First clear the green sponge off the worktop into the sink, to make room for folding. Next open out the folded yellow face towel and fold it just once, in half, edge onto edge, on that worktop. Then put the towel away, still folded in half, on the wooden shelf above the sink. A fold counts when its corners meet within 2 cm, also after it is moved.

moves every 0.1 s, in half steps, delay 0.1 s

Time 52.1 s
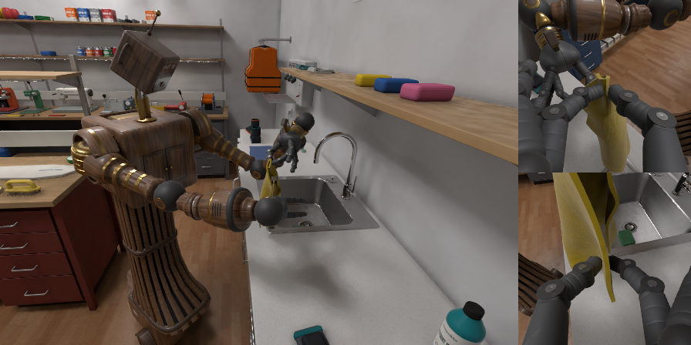C525 R515617435513549586599492489001t500489647i523599632m500508648r477599632e432601423 L513583458445543428425514565001t500512645i523422645m500493646r477423645e503626531

Ri500495504r500495503
Ri500497502r500497502
Ri500497502
Rr500501499
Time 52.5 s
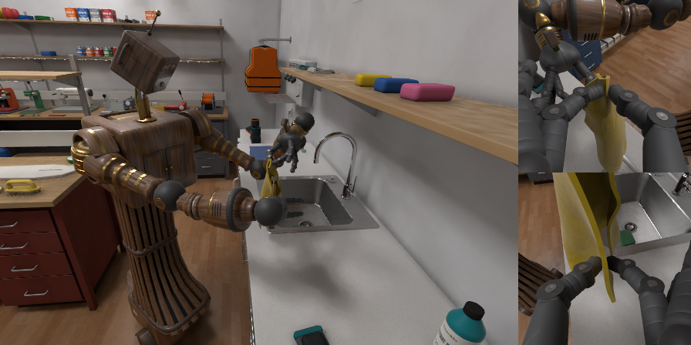C525 R515617435513549586599492489000t500489646i523591639m500507648r477587641e432601423 L513583458445543428425514565001t500512645i523422645m500493646r477423645e503626531

Ri500497502
hold
hold
hold
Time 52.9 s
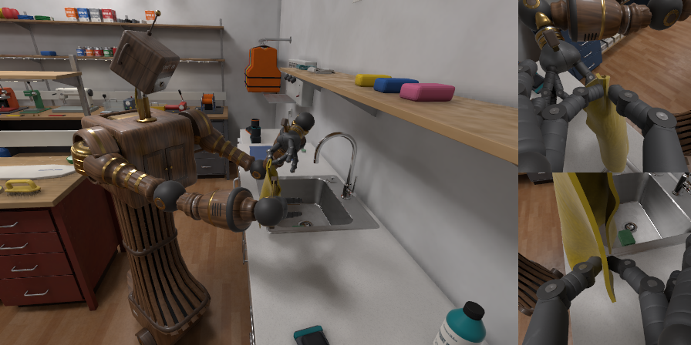C525 R515617435513549586599492489000t500489646i523588640m500507648r477584643e432601423 L513583458445543428425514565001t500512645i523422645m500493646r477423645e503626531

hold
Ri500499500
R498498501
R494494502507508502500i500498501 L503500503500492500500
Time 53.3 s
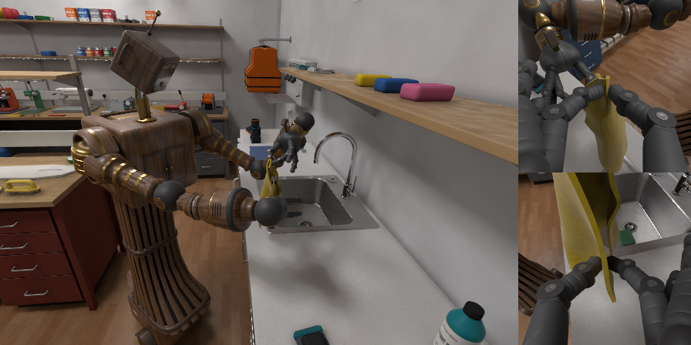C525 R515617435513549586599492489000t500489646i523586641m500507648r477584643e431601423 L513583458445543428425514565001t500512645i523422645m500493646r477423645e503626531

R489492504514518504500i500496502 L509500508502480499500
R485490505516524505500i500495502 L511500509504474499500
R481486506516528505500 L514498510504472499500
R477484508516532505500i500496502 L515500512506470498500
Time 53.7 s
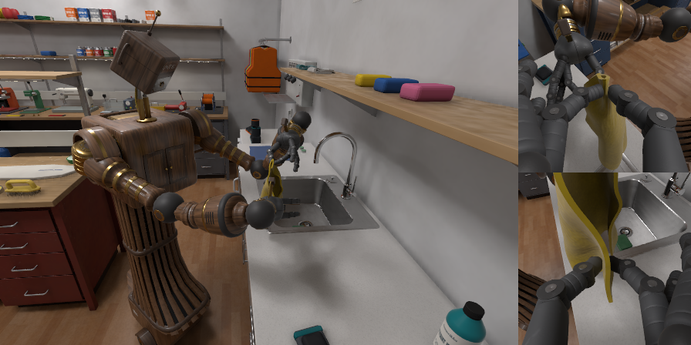C525 R513614436524542588597497475000t500489646i523582643m500507648r477584643e427619426 L516584459457545422417513554001t500512645i523422645m500493646r477423645e503628537

R477484508516534503500i500496502 L517500513508470499500
R477482508513534502500 L516500511507472502500
R477480508509534503500 L518502511509472501500
R477480512508534506500 L519504513509468501500
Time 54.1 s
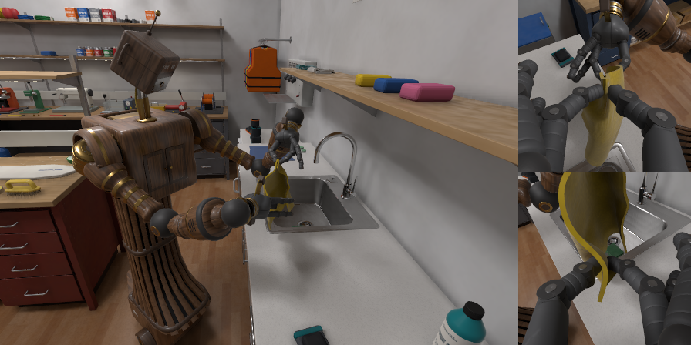C525 R508611437546534582587503450000t500490646i523578645m500507648r477584643e419636432 L520584461475549417407511534001t500512645i523422645m500493646r477423645e503628542

R474480517508534504500 L521512514509462501500
R473480520508528504500 L523522513509456501500
R473482521508514504500 L525534511508452504500
R476484523506498504500 L523542507506452504500
